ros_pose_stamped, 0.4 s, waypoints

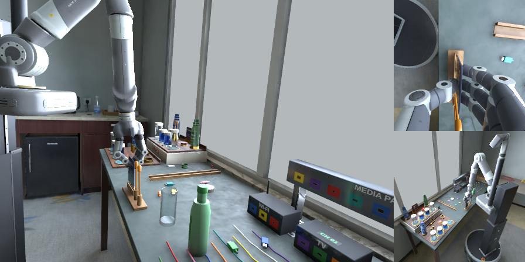R 400 105 136, 11 6 -99, 87 47 12, 0, tips 0 -12 175, 30 9 177, 0 9 178, -30 9 178. Base. Camera 628 -779 421, 3 99 -15, 100 -2 8
pose: {position: {x: 0.3996, y: 0.1051, z: 0.1362}, orientation: {x: 0.513, y: 0.857, z: 0.052, w: 0.030}}
gripper: {position: 0.0000}
thumb: {thumb_x: 0.0000, thumb_y: -0.0122, thumb_z: 0.1749}
index: {index_x: 0.0303, index_y: 0.0094, index_z: 0.1773}
middle: {middle_x: 0.0000, middle_y: 0.0092, middle_z: 0.1777}
ring: {ring_x: -0.0303, ring_y: 0.0094, ring_z: 0.1777}
base: {forward: 0.0000, left: 0.0000, turn_left: 0.000}

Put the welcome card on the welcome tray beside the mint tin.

pose: {position: {x: 0.3867, y: 0.2454, z: 0.1660}, orientation: {x: 0.512, y: 0.857, z: 0.048, w: 0.033}}
gripper: {position: 0.0003}
thumb: {thumb_x: 0.0000, thumb_y: -0.0016, thumb_z: 0.1702}
index: {index_x: 0.0303, index_y: 0.0046, index_z: 0.1754}
middle: {middle_x: 0.0000, middle_y: 0.0035, middle_z: 0.1757}
ring: {ring_x: -0.0303, ring_y: 0.0047, ring_z: 0.1754}
base: {forward: -0.0001, left: 0.0000, turn_left: 0.000}
